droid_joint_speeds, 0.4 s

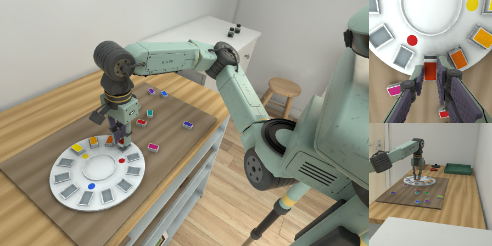R joints 41 107 -72 112 -67 100 -14, 621 137 63, 0 0 -100, 100 0 0, 19. Torso joints 549. Base. Camera 274 431 543, 34 -66 -67, -82 -55 12

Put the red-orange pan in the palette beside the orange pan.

[0.01, 0.00, 0.00, 0.01, 0.00, 0.00, 0.00, 0.89, 0.000, 0.000, 0.000, 0.000]
